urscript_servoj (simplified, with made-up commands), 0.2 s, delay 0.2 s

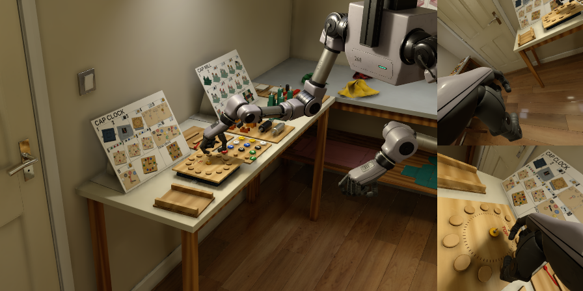R joints 8 11 89 -3 -63 22, 529 -376 60, 0 -1 -100, 94 -33 0, 20, tips 15 22 109, 23 71 110, 5 43 75, -11 40 66, -27 38 59. L joints -9 39 126 45 -73 -7, 420 330 173, 0 0 -100, -87 50 0, 28, tips 16 -17 109, 24 -76 110, 5 -43 74, -11 -40 65, -27 -38 59. Torso joints 619. Base. Camera 1546 1363 1037, -47 -78 -42, -86 51 0
right: servoj([0.1443, 0.1864, 1.5576, -0.0442, -1.0984, 0.3758])
right: rq_move(203)
right: set_thumb([0.015, 0.022, 0.109])
right: set_index([0.023, 0.071, 0.110])
right: set_middle([0.005, 0.043, 0.075])
right: set_ring([-0.011, 0.040, 0.066])
right: set_little([-0.027, 0.038, 0.059])
left: servoj([-0.1558, 0.6777, 2.2077, 0.7907, -1.2675, -0.1169])
left: rq_move(181)
left: set_thumb([0.016, -0.017, 0.109])
left: set_index([0.024, -0.076, 0.110])
left: set_middle([0.005, -0.043, 0.074])
left: set_ring([-0.011, -0.040, 0.065])
left: set_little([-0.027, -0.038, 0.059])
set_torso([0.619])
set_base([0.000, 0.000, 0.0000])

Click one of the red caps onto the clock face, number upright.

right: servoj([0.0250, 0.4698, 1.6646, 0.5881, -1.0452, -0.1824])
right: rq_move(198)
right: set_thumb([0.015, 0.020, 0.109])
right: set_index([0.023, 0.072, 0.110])
right: set_middle([0.005, 0.043, 0.074])
right: set_ring([-0.012, 0.040, 0.065])
left: servoj([-0.1548, 0.6751, 2.2078, 0.7875, -1.2698, -0.1182])
left: rq_move(182)
left: set_thumb([0.016, -0.018, 0.108])
left: set_ring([-0.012, -0.040, 0.066])
